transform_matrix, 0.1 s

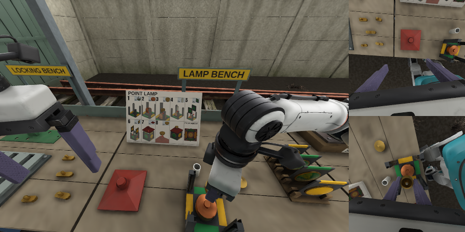R 277 -142 179, 1 0 -100, -80 60 0, 41. L 310 199 316, 0 0 -100, 0 -100 0, 128. Base. Head -9 37. Camera 156 -13 542, 79 -12 -61, -15 -99 0
right matrix: -0.602 -0.799 0.008 0.277 -0.799 0.602 0.004 -0.142 -0.008 -0.003 -1.000 0.179; gripper: 0.041
left matrix: 1.000 0.000 0.000 0.310 0.000 -1.000 -0.001 0.199 0.000 0.001 -1.000 0.316; gripper: 0.128
base: 0.000 0.000 0.000
head: -0.151 0.651

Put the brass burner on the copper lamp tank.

right matrix: -0.566 -0.824 -0.001 0.271 -0.824 0.566 0.006 -0.145 -0.004 0.004 -1.000 0.179; gripper: 0.031
left matrix: 1.000 0.000 0.000 0.310 0.000 -1.000 0.000 0.199 0.000 0.000 -1.000 0.316
head: -0.152 0.651
